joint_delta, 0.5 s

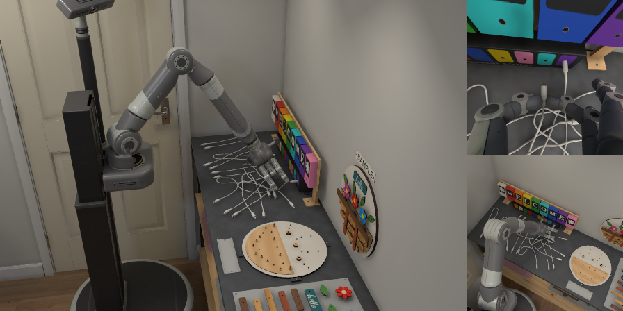R joints -20 36 -18 113 2 -1 97, 705 10 904, 55 -11 -83, -4 -99 11, 4, tips 0 -17 158, 30 96 176, 0 11 160, -30 95 176. Torso joints 764. Base. Camera 215 -1890 2144, 13 85 -50, 99 -16 -1

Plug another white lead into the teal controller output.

R542544530421490534479497t500510494i500499500m500485491r500500501
